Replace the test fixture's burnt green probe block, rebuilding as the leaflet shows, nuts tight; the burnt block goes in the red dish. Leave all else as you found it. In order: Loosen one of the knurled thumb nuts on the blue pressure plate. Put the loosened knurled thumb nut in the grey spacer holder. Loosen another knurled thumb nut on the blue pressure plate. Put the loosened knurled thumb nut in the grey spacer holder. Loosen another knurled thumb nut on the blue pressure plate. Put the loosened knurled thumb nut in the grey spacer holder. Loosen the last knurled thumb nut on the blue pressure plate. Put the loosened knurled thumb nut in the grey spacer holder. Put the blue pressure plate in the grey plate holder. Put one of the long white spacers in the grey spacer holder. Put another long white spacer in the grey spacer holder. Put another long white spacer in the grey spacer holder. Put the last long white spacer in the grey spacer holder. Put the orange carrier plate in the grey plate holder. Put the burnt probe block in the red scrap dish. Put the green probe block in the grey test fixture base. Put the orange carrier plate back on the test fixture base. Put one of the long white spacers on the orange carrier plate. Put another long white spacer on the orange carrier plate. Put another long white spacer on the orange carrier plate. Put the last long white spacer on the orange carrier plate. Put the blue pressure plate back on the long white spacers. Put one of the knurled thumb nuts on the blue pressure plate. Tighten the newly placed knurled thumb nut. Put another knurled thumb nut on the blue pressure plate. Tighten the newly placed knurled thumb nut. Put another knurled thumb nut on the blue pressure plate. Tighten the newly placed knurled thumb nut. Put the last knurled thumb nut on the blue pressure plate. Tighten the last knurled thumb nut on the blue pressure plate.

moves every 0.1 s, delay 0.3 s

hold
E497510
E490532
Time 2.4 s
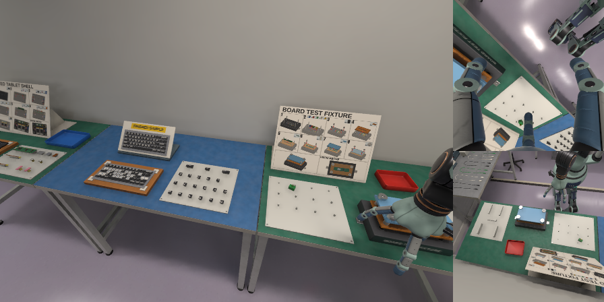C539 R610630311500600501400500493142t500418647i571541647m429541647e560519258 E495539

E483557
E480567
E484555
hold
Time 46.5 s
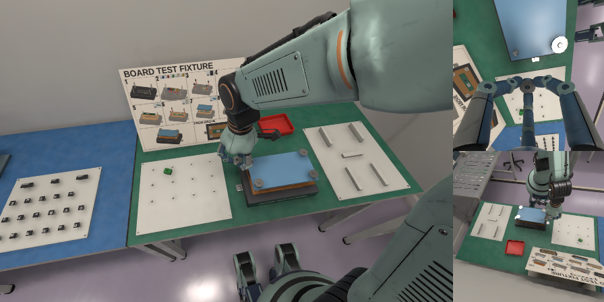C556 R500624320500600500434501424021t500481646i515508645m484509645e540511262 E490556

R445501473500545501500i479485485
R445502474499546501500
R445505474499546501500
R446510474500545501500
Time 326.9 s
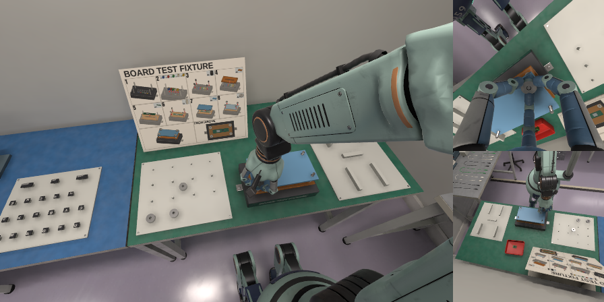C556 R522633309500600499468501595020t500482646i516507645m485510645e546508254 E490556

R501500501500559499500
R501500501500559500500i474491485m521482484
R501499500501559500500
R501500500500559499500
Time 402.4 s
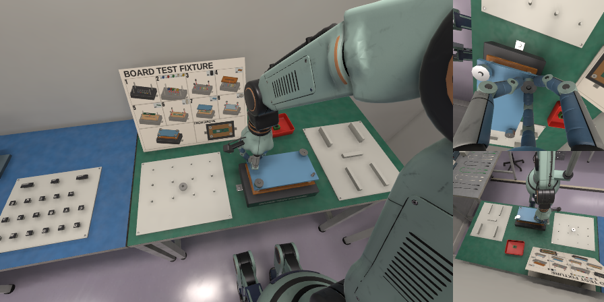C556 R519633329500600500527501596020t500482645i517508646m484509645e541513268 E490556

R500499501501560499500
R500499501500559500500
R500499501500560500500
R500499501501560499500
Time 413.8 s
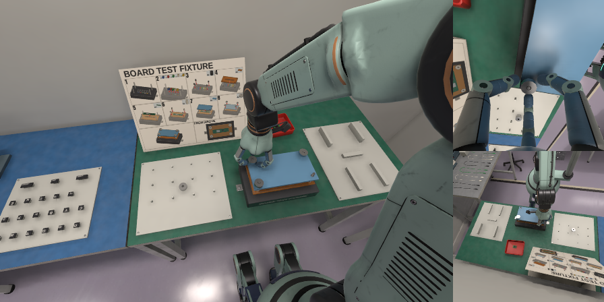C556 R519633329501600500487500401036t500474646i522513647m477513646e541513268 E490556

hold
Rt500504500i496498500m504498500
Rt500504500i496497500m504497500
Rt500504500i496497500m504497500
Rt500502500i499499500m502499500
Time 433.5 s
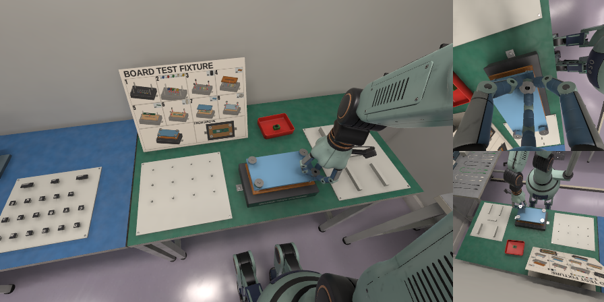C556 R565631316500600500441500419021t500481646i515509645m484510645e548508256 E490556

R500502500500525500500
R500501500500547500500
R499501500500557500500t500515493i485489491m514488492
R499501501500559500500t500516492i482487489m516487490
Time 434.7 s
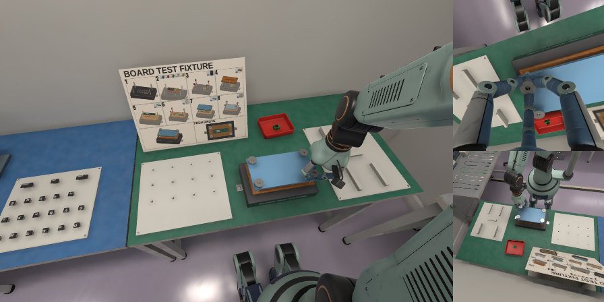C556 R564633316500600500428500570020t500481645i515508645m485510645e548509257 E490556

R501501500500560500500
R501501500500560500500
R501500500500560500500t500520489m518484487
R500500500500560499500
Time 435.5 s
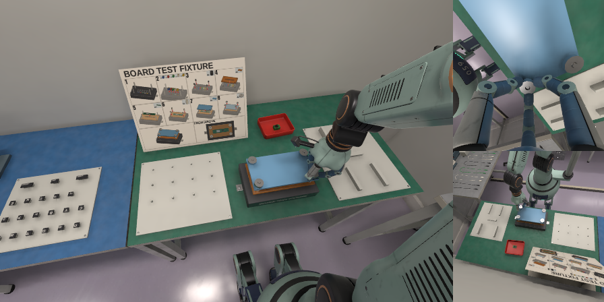C556 R565633316500600499589500545020t500481645i515508645m484510645e548509258 E490556

R500501500501560500500
R499500500501559500500
R499500500500560499500
R499501500499555499500
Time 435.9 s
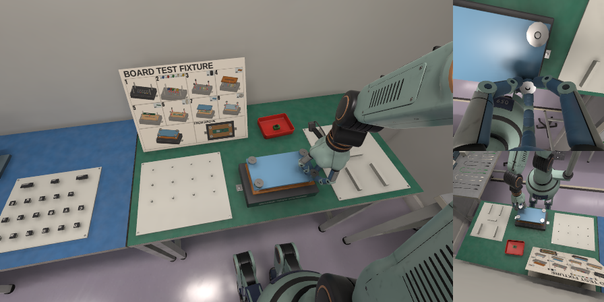C556 R565633316500600500591500459020t500481645i515509645m485510645e548509257 E490556

R499500501500534500500
R499500501500513500500t500519490i479485485m517483488
hold
hold
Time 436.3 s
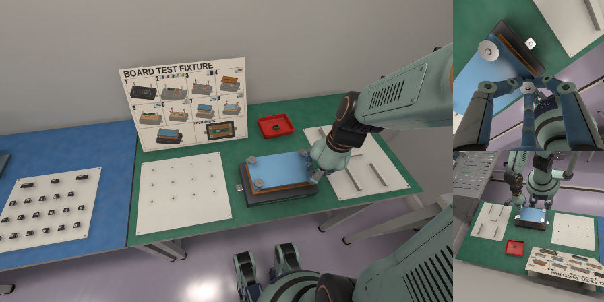C556 R565633316500600500532500405020t500482645i515509645m485510645e548509257 E490556

R499500501500498500500t500515493i483489490m514488491
R499501501500496500500t500505498i494496497m505495498
R499501501500487500500t500499500i501500500m499500500
R499500501500476500500t500497500i503501500m497501500
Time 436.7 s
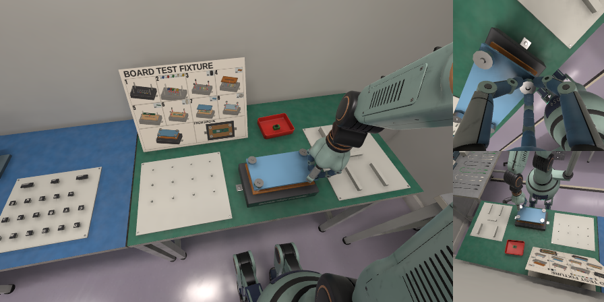C556 R565633316500600500527500404020t500482645i515509645m484510645e548509257 E490556

R500501500500462500500t500496500i503501500m497501500
R500501500500449500500m498501500
R500500500500444501500
R500499500500442501500i502501500m499501500
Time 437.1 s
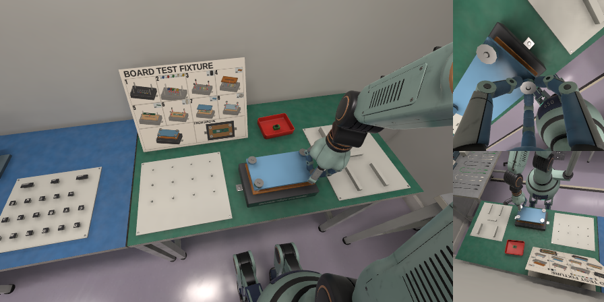C556 R565633316500600500544500410025t500480645i517511646m483511645e548509257 E490556

R500500500500443500500t500498501i503501501m498501501
R500500500500443500500i503501501m498501501
R500500500500444501500t500498501i502501501m498501501
R500500500500443501500
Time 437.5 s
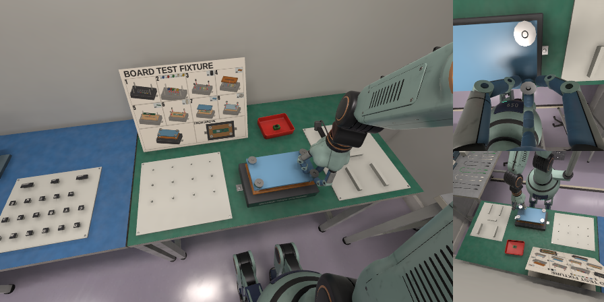C556 R565633316500600500598500481030t500477645i520511646m480512645e548509257 E490556

R500500500500443501500t500499500i501501500
R500500500500443500500m499500500
R500500500500443500500
R500499500500444500500
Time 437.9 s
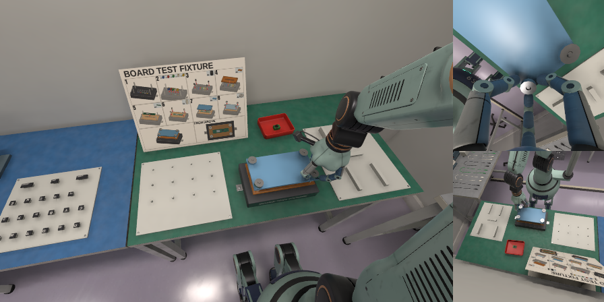C556 R565633316500600500585500553034t500475646i522512647m479513646e548509257 E490556

R500499501500444501500
R500500500500443501500
R500500500500442500500
R500500500500443500500
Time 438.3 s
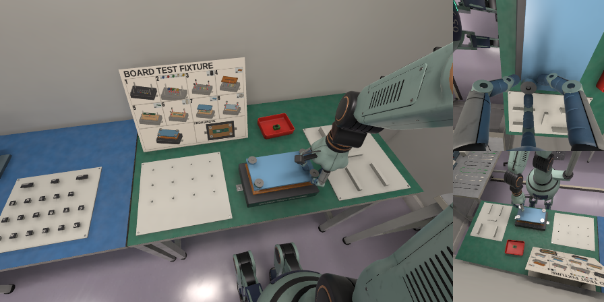C556 R565633316500600500505500600035t500474646i522513647m478513646e548509257 E490556

R500500500500444500500
R500500500500444500500
R500500500500443500500
R500500500500443500500
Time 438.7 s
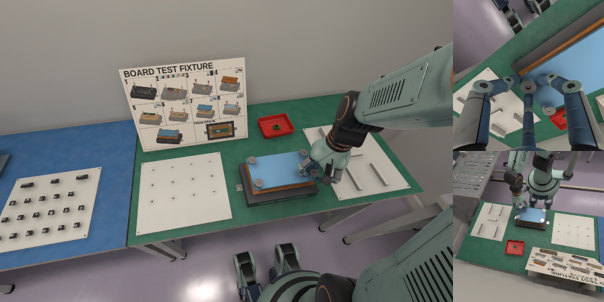C556 R565633316500600500427500569035t500474646i522513647m478513646e548509257 E490556

R500500500500442500500
R500500500500443501500
R500500500500443501500
R500500500500446500500
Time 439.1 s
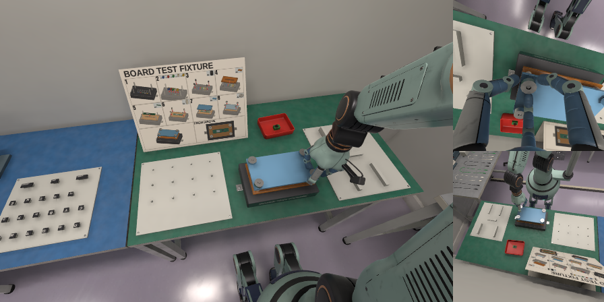C556 R565633316500600500401500489035t500474646i522513647m478513646e548509257 E490556

R500499500500467500500
R500499500500488500500
hold
hold
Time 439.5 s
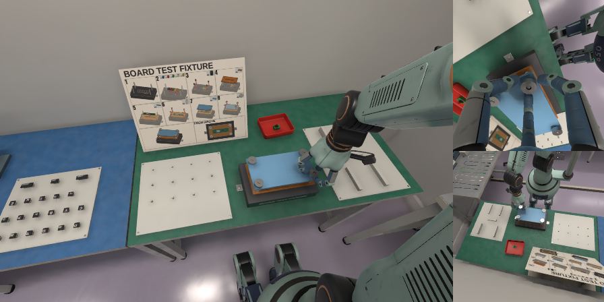C556 R565633316500600500438500422035t500474646i522513647m478513646e548509257 E490556

Rt500504500i496498500m504498500
hold
Rt500504500i496498500m504498500
Rt500504500i496497500m504498500
Rt500504500i496497500m504498500
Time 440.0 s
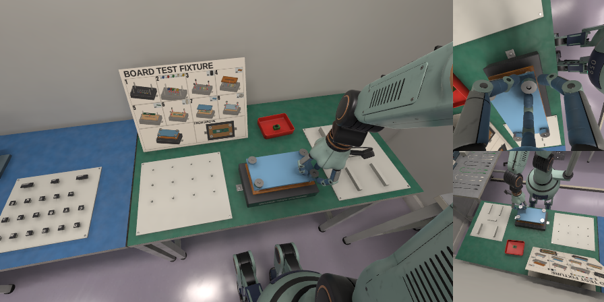C556 R565633316500600500441500419032t500476646i521512647m479512646e548509257 E490556

Rt500501500i497498499m503499499
Rt500507496i489494494m511494494
Rt500514493i481489489m519489489
Rt500517491i477487485m523487485
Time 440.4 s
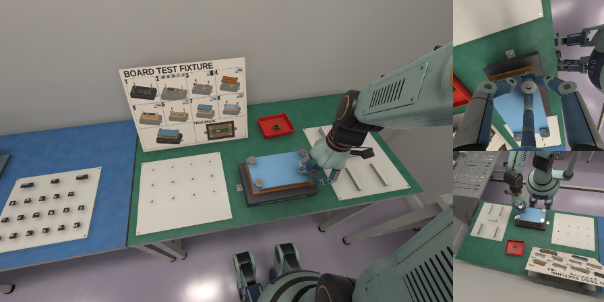C556 R565633316500600500441500419023t500481646i517510647m483510646e548509257 E490556

hold
R501500500500513500500
R501500500500537500500t500516492i477486485m523489486
R500499500500554499500t500517491i476486484m524488485
R500499500500558499500
R500500500500559500500
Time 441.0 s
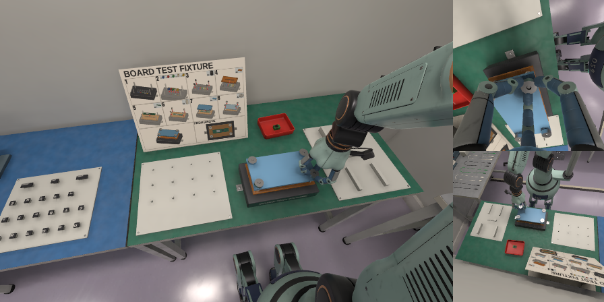C556 R565633316500600500429500429020t500482645i516509646m484508645e548509257 E490556

R500500500500560500500
R500500499500559499500
R500500500500559499500
R500499500500559500500
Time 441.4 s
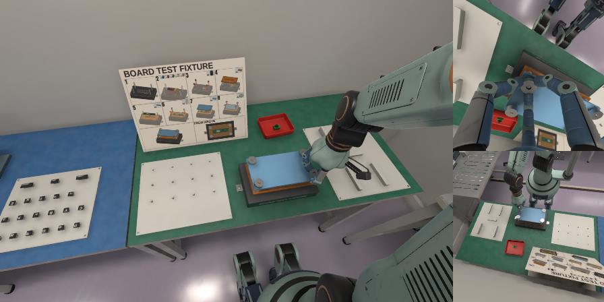C556 R565633316500600500400500498020t500482645i517509646m485509645e548509257 E490556

R500499500500560500500
R500500500500559500500
R499500500500559500500
R499499500500559499500
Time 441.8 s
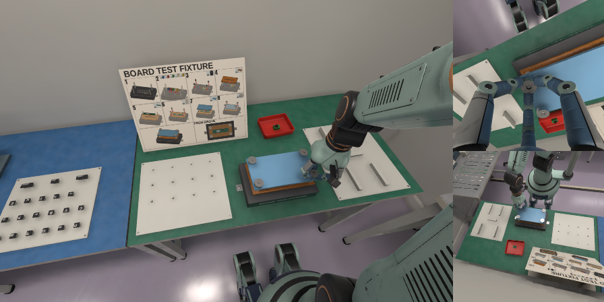C556 R565633316500600500445500584020t500482645i517508646m485509645e548509257 E490556

R499499500500559499500
R500500501500559500500
R500500501500560500500
R500499501500560499500
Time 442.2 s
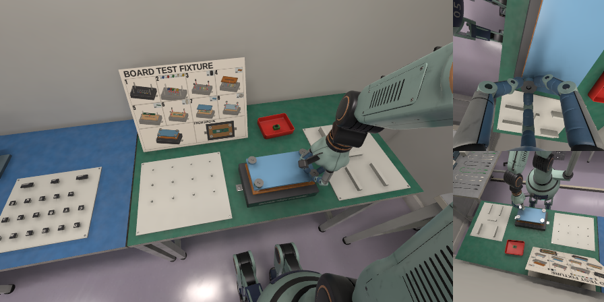C556 R565633316500600500520500598020t500482645i517508646m484509645e548509257 E490556

R500499501500559499500
R500500501500560499500
R500500501500559499500
R500499501501560499500
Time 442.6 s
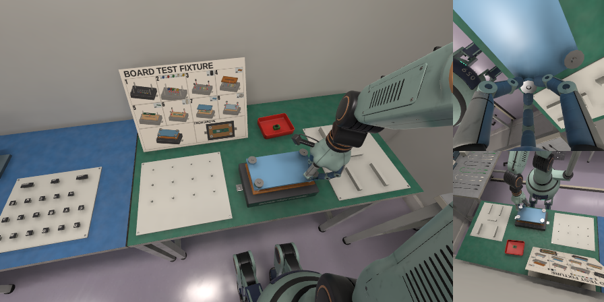C556 R565633316500600499594500535020t500482645i517508646m484508645e548509257 E490556

R501499501501559500500
R501500501500559500500
R501500501500559499500i475488484
R501499501500545499500
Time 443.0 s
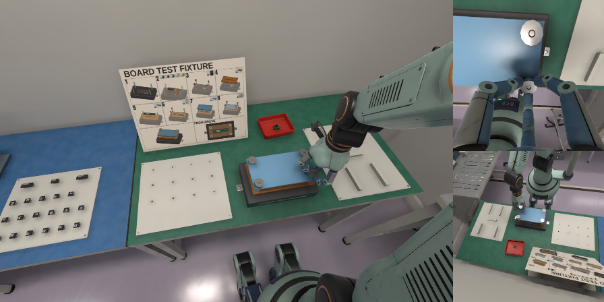C556 R565633316500600500591500459020t500482645i517508646m484508645e548509257 E490556

R501499501500523500500
R501500501500506500500
hold
hold
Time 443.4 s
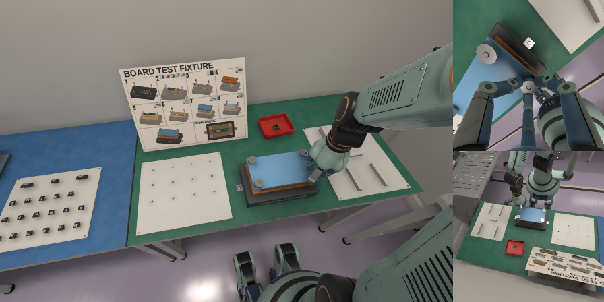C556 R565633316500600500529500404020t500482645i516509646m484508645e548509257 E490556

R501499500500498500500t500509496i487493493m513494494
R501499500500496500500t500500501i499500500m501500500
R501500500500488500500t500498500i502501500m498501500
R501500500500477500500t500496500i503502500m497502500
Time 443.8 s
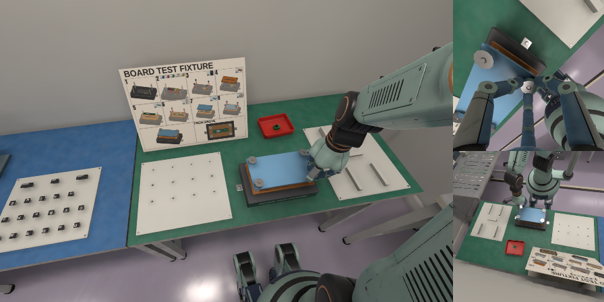C556 R565633316500600500527500404020t500482645i516509646m484508645e548509257 E490556

R501500500500462500500i503501499m498502499
R500500500500449500500
R500500500500444501500t500498500i503501500m498502500
R500500500500442501500t500498501
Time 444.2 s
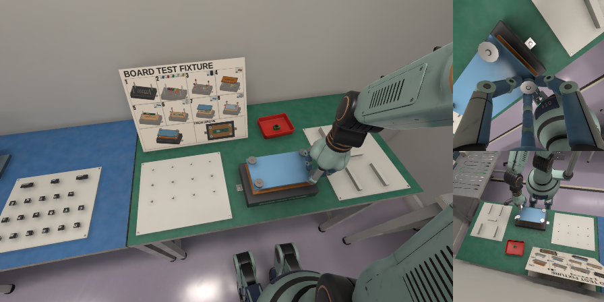C556 R565633316500600500551500414027t500479646i518511646m481510646e548509257 E490556

R500500500500443500500t500497501i502501501m498502501
R500500500500443500500
R500500500500444501500i501501501
R500500500500443501500
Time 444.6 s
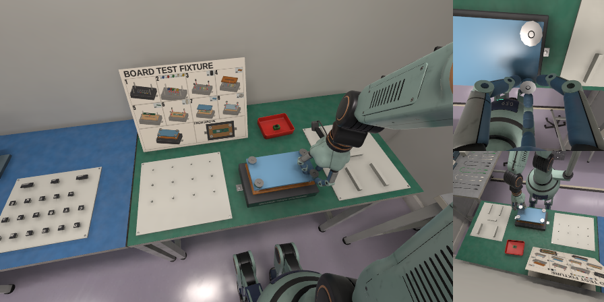C556 R565633316500600500600500492033t500476646i521512646m479512646e548509257 E490556

R500500500500444500500
R500500500500443500500
R500500500500443501500
R500500500500443501500
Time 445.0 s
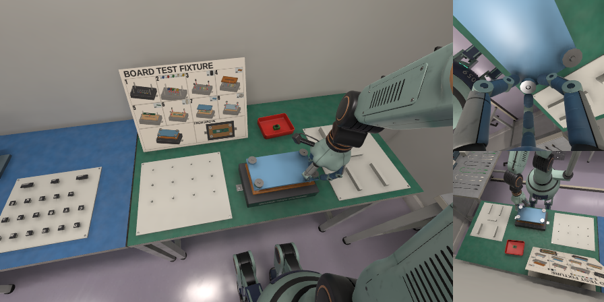C556 R565633316500600500572500569035t500475647i522513647m478513646e548509257 E490556

R500500500500443500500
R500500500500443500500
R500500500500443500500
R500500500500442500500
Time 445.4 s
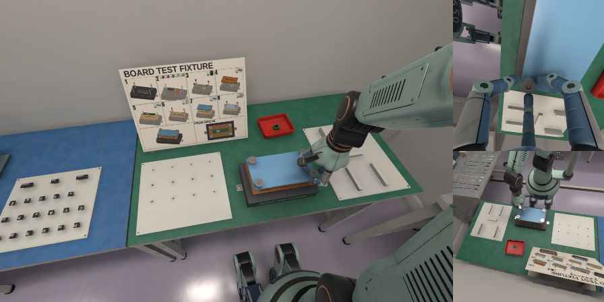C556 R565633316500600500494500600035t500475647i522513647m478513646e548509257 E490556

R500500500500443500500
R500500500500444500500
R500500500500443500500
R500500500500443501500
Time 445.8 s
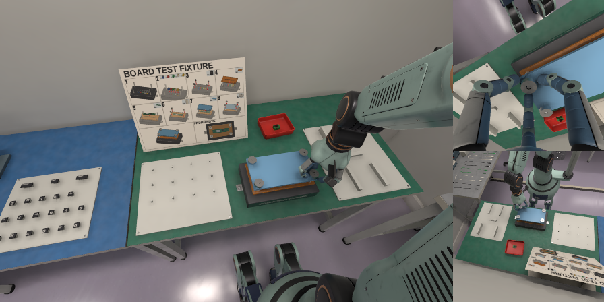C556 R565633316500600500427500568035t500475647i522513647m478513646e548509257 E490556

R500500500500443501500
R500500500500444500500
R500500500500443500500
R500500500500448500500
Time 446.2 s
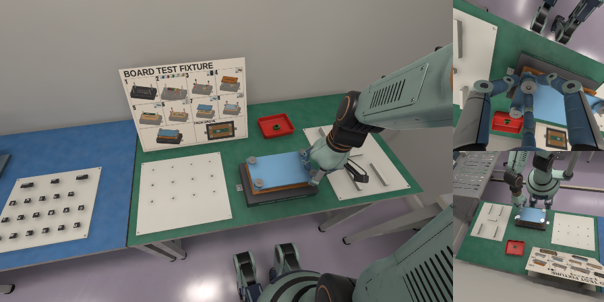C556 R565633316500600500402500479035t500475647i522513647m478513646e548509257 E490556

R500500500500466500500
hold
hold
hold
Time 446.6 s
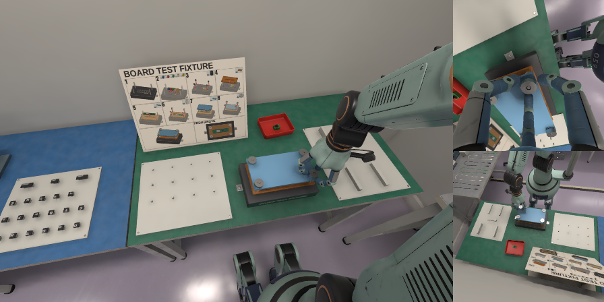C556 R565633316500600500440500420035t500475647i522513647m478513646e548509257 E490556

Rt500505500i495497500m504498500
hold
Rt500505500m504497500
Rt500505500i495497500m504497500
Rt500501500i499499500m501499500
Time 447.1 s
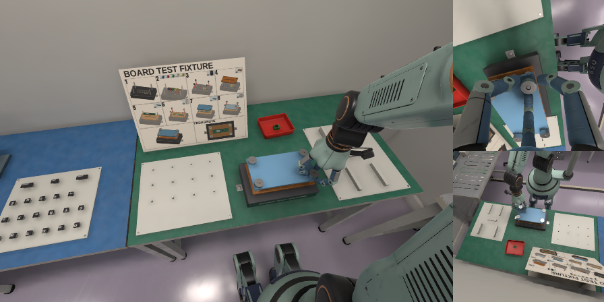C556 R565633316500600500441500419029t500478647i519511647m480512647e548509257 E490556

Rt500508496i490494495m509495495
Rt500514493i482490489m518490490
Rt500519490i477487485m523487486
R500500500500513500500
R500500500500537500500i477487485m522488486
